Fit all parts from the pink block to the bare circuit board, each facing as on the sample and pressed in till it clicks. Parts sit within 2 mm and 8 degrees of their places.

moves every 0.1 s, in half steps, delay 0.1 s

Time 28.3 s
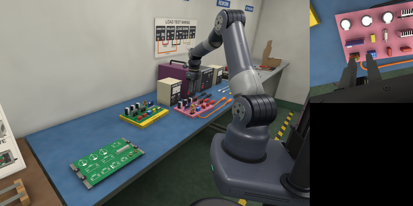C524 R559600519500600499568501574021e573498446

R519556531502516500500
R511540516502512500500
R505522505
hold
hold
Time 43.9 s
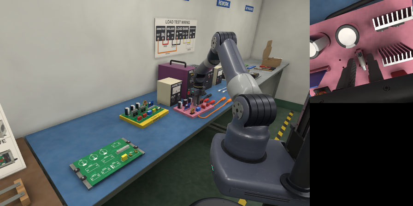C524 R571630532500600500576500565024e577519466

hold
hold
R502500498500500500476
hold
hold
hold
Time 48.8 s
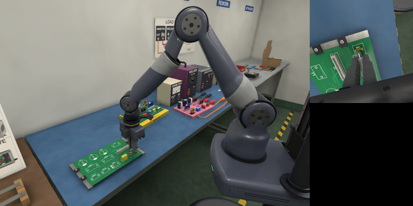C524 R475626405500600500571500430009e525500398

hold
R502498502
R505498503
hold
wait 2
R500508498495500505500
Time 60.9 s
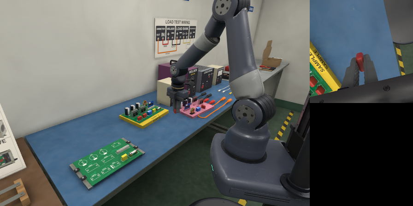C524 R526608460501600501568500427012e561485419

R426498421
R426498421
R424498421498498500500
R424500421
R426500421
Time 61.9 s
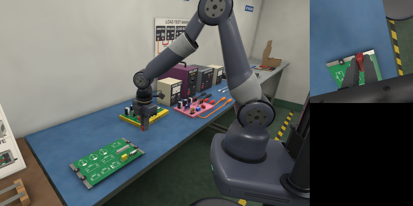C524 R485608417500600500570500428012e543488402

R426498421
R428498421
R428500421498498502500
R429502423
R429510423
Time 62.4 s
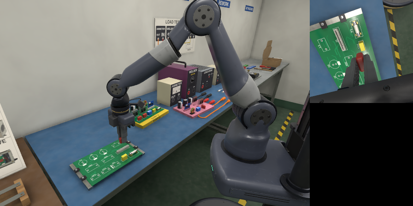C524 R464608395500600500571500430012e531495393

R433524426
R450548445498498500500
R473568470
R490566489
R500550498
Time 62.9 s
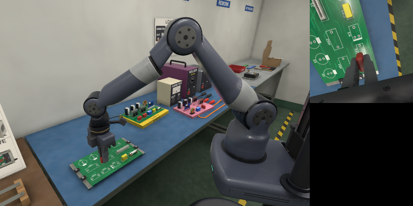C524 R451621380501600500572500430012e517507385

R502526502
hold
hold
hold
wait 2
R505498503
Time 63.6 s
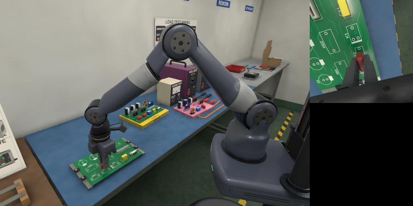C524 R450626380500600500572500430012e514511385

hold
hold
hold
R502508500
R500518500
R500520500
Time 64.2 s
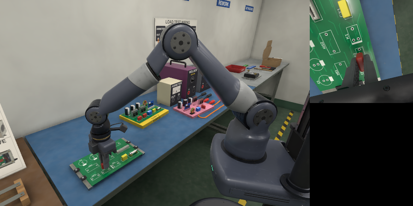C524 R451626380500600500572500430012e514511385

R502514502
R507506505
R512506510
R509512507
R502518502
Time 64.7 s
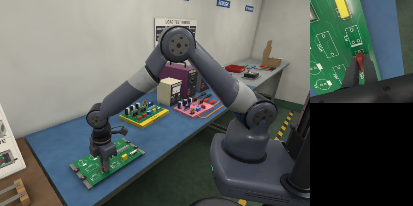C524 R451629381499600499572500430012e513512385

R502526500
R502532500
hold
R502526502
hold
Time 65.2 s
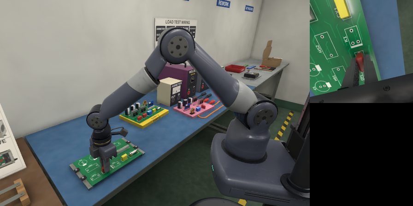C524 R451631381500600500572500430012e512514385

hold
R502510502
R502498502
R502494502
hold
hold
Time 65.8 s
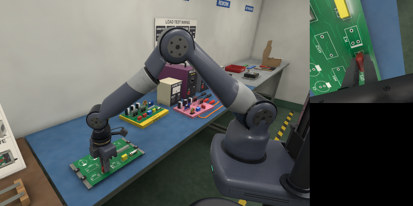C524 R451631381500600500572500430012e512513385

R502494502500500500512
hold
hold
hold
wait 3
R502466500
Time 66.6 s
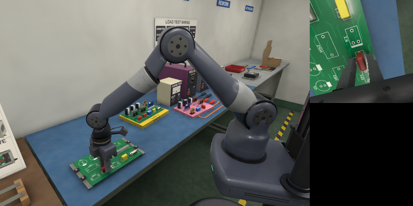C524 R451630381500600500572500430024e512513385

R505434503500498500500
R522422521500492500500
R542430544500484500500
R557452566500478500500
R572476579500476500500
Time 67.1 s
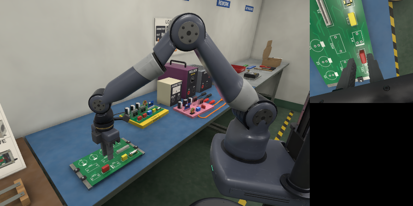C524 R455615385500600500576500435024e521503388

R576494583502476500500
R576498583502476500500
R576498583500476500500
R576498583500478500500
R574500583502478500500
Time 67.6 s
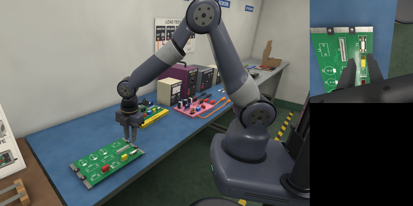C524 R475612407500600500589500454024e534493398

R575500585502476498500
R576500583502476498500
R576498583502476500500
R576498583502476500500
R576500583500476500500
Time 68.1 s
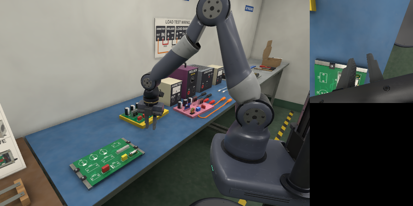C524 R496612430500600500597500475024e545488408

R576500583500476498500
R574500583502476498500
R574500583502476500500
R576500583502476500500
R576500583502476498500
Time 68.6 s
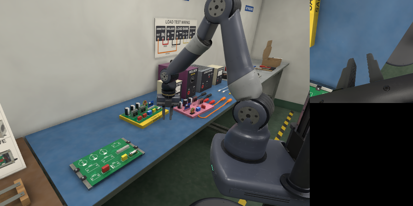C524 R516612452499600499600501497024e555487418

R574500583502476498500
R574498583502476498500
R577498585502476498500
R575500585502476500500
R572500581502476500500
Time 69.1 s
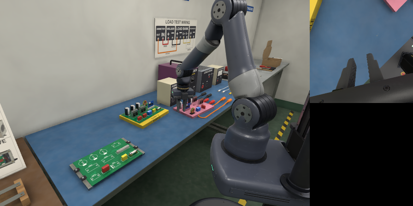C524 R537612475500600500598500520024e563488428

R574500581502476498500
R574500583500476498500
R574500583500476498500
R574498583502476500500
R574498581502476500500
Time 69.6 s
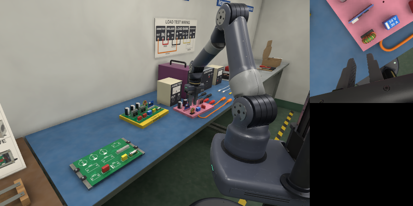C524 R558612497500600499591501542024e572493440

R574502579502476498500
R571506577502476498500
R564510571500480500500
R549518551500484500500
R530524532502488498500
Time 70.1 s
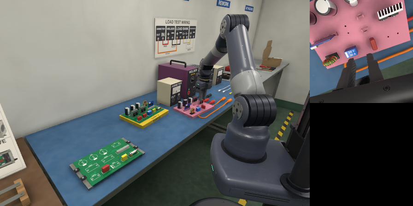C524 R579614521499600499578501562024e582505455

R512514514502494498500
hold
hold
hold
R500500498
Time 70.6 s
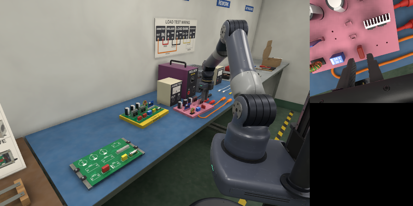C524 R582617524500600500576500565024e583506457

hold
R499500496
R497500494
R497500496
hold
hold
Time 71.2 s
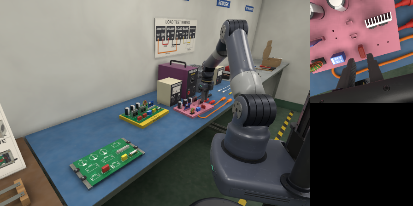C524 R581617523500600500576500565024e583506457

R502524500
R502548500
R502552498
R500542498
R500530498
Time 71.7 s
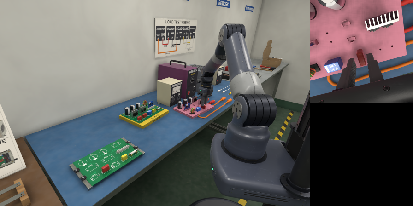C524 R582627523500600500576500565024e583510460

R500518500
R500508498
hold
hold
R500498500
R500498500500500500476
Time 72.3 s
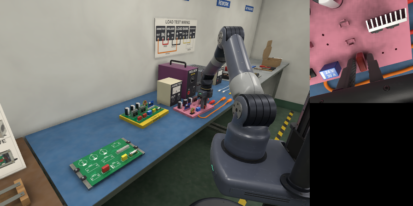C524 R582630523500600500576500565024e583513462

hold
hold
hold
hold
hold
R500474498
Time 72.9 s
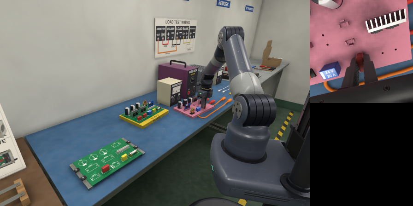C524 R582630523500600500576500565012e583513462

R500448498
R497424494500502500500
R490412486500508500500
R466424463500514500500
R443450438500518500500
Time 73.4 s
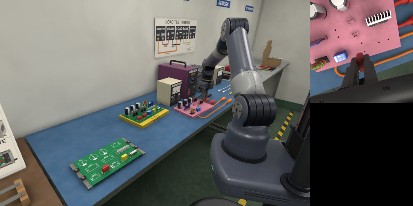C524 R580613521500600500579500562012e583505455

R431474424500520500500
R428490421500522502500
R428498421498522502500
R426500419498522502500
R426500419500522500500
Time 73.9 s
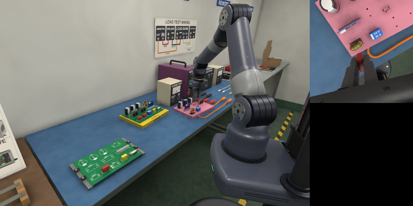C524 R561608500500600500589500545012e575493440

R428498419500520500500
R428498421498520502500
R426500421498522502500
R426500421498522502500
R426500419500522502500
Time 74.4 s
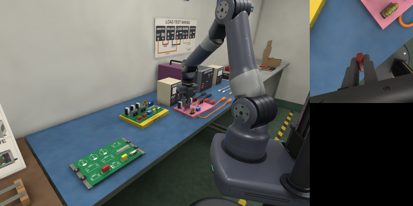C524 R541608479500600500597500526012e567488428

R428498419500522500500
R428498419498522500500
R426500421498522502500
R426500421498522502500
R426500419498522502500
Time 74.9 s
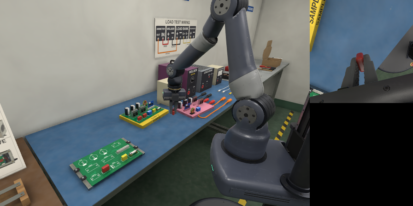C524 R521608457501600500600499505012e559485418

R426498421498520502500
R426498421498520500500
R426500421498522500500
R426500421498522502500
R426500421498522502500
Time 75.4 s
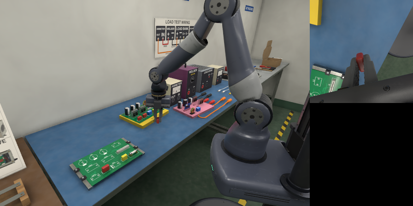C524 R500608435501600500599499485012e550486409

R426498421500522500500
R428500421500522500500
R428500421498522502500
R428500421498522502500
R428498421498522500500
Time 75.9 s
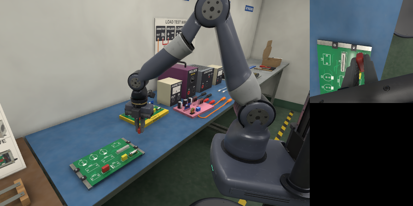C524 R480608413500600500593500465012e540490401

R429498423498520500500
R429498423498520502500
R428500421498522502500
R428500421500522500500
R431502422500522500500
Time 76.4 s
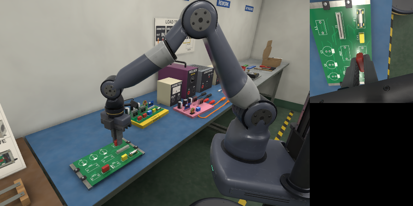C524 R460608391500600500584500446012e528497391

R431510424498522502500
R436524429498520502500
R453550449498516500500
R475568472498512500500
R490564489500508502500
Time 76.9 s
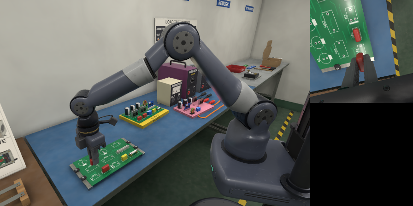C524 R443617373501600500573499432012e515510382

R500550498
R502526502
hold
hold
hold
hold
